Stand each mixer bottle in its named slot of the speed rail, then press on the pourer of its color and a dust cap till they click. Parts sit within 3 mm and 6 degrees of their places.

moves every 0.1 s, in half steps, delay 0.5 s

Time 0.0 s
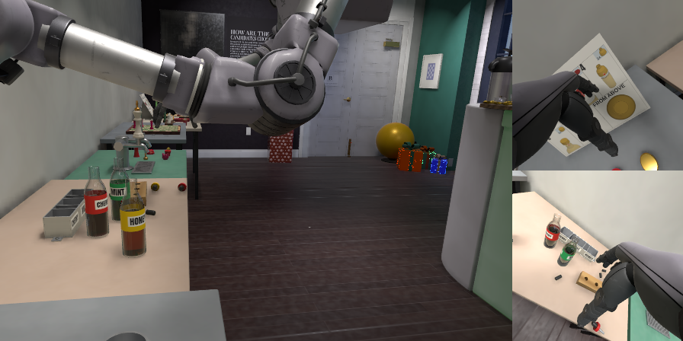C515 R438542547500600500402500483096t515488623i526605624m505606625r484606622l460602603e526473598 L410542336500600500598500517096t515512623i526395624m505394625r484394622l460398603e506510371

hold
L500492500
L500478500
L500456500
L498436500
L498436500
L498450500
L502472500
L500488500
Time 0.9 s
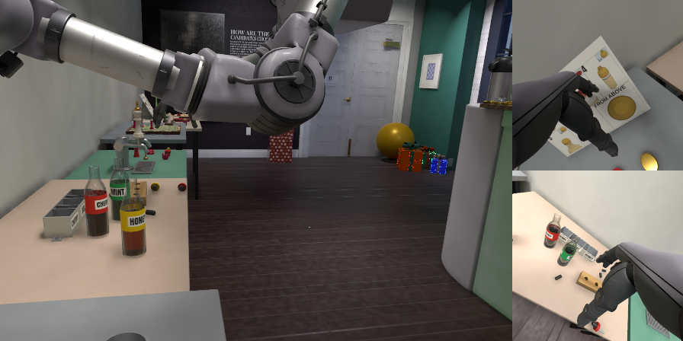C515 R438542547500600500402500483096t515488623i526605624m505606625r484606622l460602603e526473598 L410536336500600500598500517096t515512623i526395624m505394625r484394622l460398603e506509370

hold
hold
hold
B500500498
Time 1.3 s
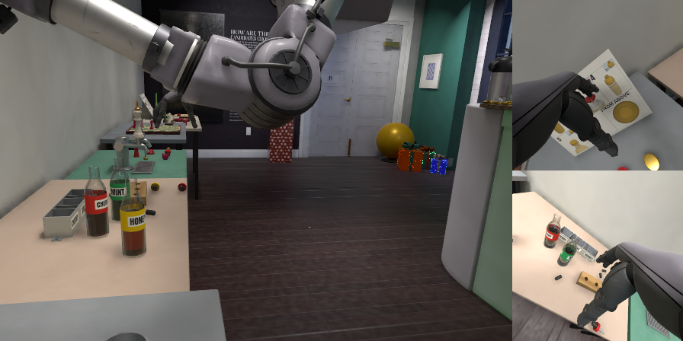C515 R438542547500600500402500483096t515488623i526605624m505606625r484606622l460602603e526473598 L410528336500600500598500517096t515512623i526395624m505394625r484394622l460398603e504507367

B499499491
B499497481
B498495471
B497494462
B496493454
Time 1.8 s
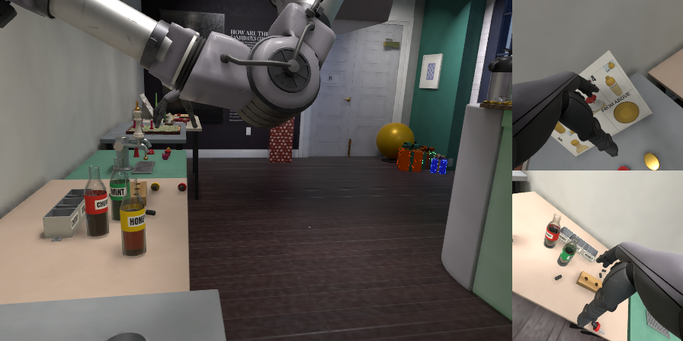C515 R438542547500600500401500483096t515488623i526605624m505606625r484606622l460602603e527473598 L409527336500600500599500517096t515512623i526395624m505394625r484394622l460398603e504507367

B496492445
B496491438
B495491432
B494490427
